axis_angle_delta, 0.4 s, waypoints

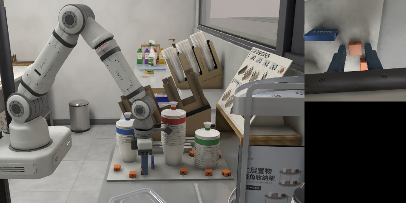R 518 -128 30, 0 0 -100, 13 -99 0, 34. Camera 602 -1214 573, -5 96 -26, 100 5 -1

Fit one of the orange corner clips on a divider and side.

position: 0.1 0.0 -0.1; gripper: 0.0
